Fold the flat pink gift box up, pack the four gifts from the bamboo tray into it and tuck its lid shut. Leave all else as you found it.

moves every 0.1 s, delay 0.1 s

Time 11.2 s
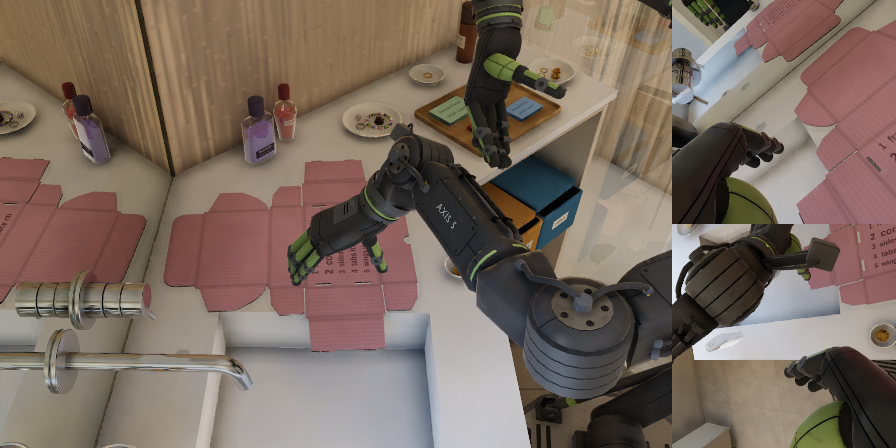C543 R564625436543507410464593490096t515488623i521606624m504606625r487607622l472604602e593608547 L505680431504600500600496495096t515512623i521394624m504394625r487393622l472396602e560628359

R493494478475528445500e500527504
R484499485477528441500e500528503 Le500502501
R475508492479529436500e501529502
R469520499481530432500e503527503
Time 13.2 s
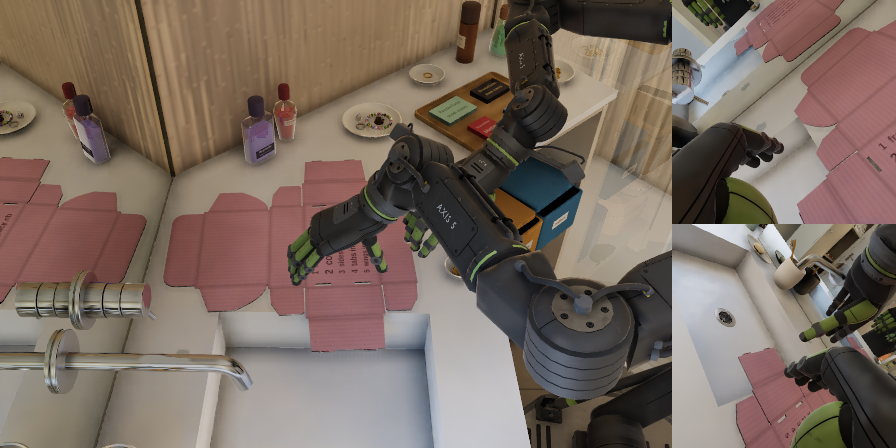C543 R548684450484599498415485450096t515488623i521606624m504606625r487607622l472604602e588634540 L505680431504600500600496495096t515512623i521394624m504394625r487393622l472396602e560628359

R509502511498523491500e495498493
R509502511499521493500e495498493
R508501511500519494500e496499495
R508500510500517495500e496497495
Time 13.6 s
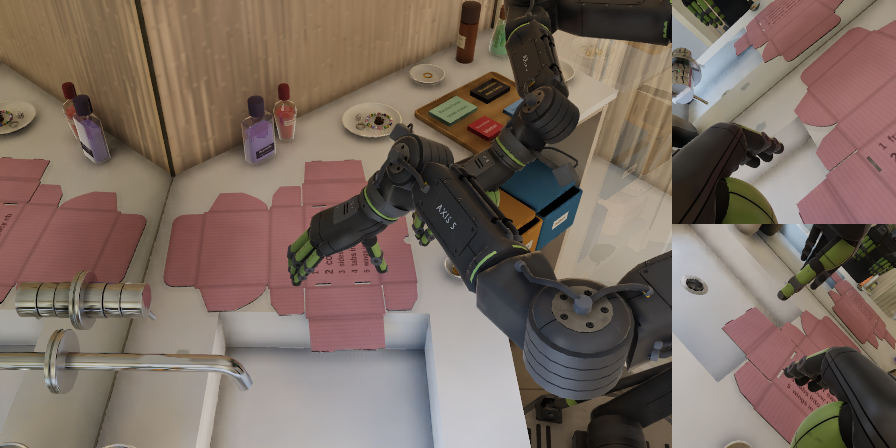C543 R552686455496600500402496481096t515488623i521606624m504606625r487607622l472604602e586633537 L505680431504600500600496495096t515512623i521394624m504394625r487393622l472396602e560628359

R507499508500514497500e497498495
R505499507500511498500e498499496
R504499505500509498500e498500497
R504499504500506499500e499500499
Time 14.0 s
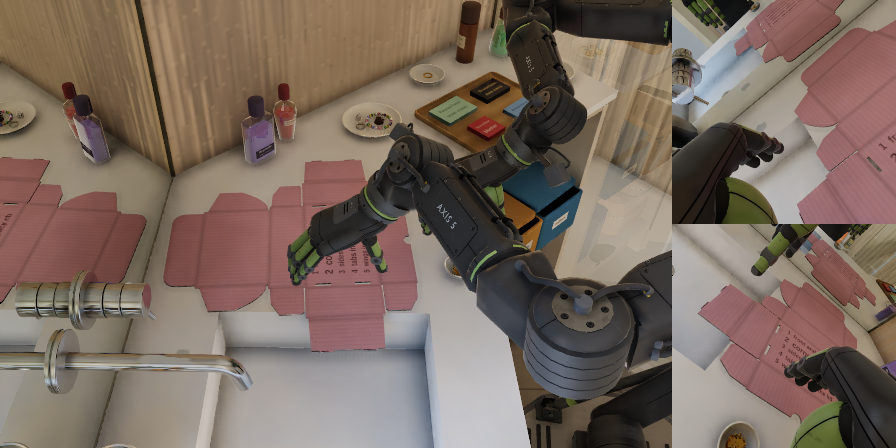C543 R554686458500600500400500499096t515488623i521606624m504606625r487607622l472604602e585633535 L505680431504600500600496495096t515512623i521394624m504394625r487393622l472396602e560628359

R503499503500504500500
hold
hold
hold
